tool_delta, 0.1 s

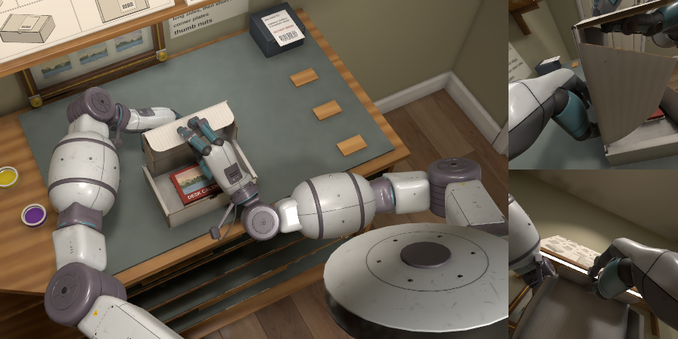R -108 1217 834, -63 10 77, -4 -99 9, 0, tips 23 48 153, 34 65 154, 6 66 154. L -158 1385 890, 29 94 -17, -80 14 -58, 45, tips 21 -25 153, 30 -91 154, 6 -91 154. Base. Camera 2261, 3 85 52, 100 -3 0

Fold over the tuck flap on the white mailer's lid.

R502490502496501499500t503528488i495482491m501487494 L499500500500500500501t500500500i500500500m500500500
